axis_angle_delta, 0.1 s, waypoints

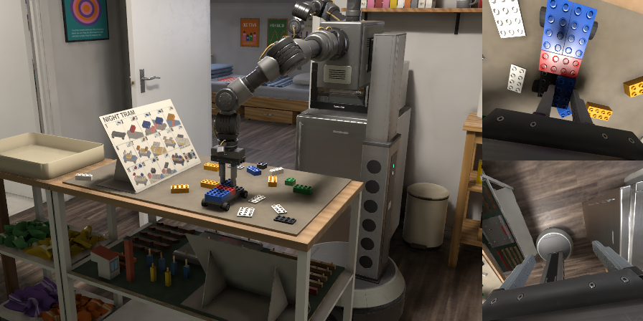R 404 -216 351, 0 0 -100, 0 -100 0, 110. L 225 745 66, 0 0 -100, 100 3 0, 31. Base. Camera -609 2130 637, 47 -83 -29, -87 -49 0

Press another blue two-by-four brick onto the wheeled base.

right position: 0.0 0.1 0.0
left position: 0.1 0.0 -1.3; rotation: -0.11 0.97 -0.21 0.2; gripper: 2.1
base: 0.0 0.0 0.0
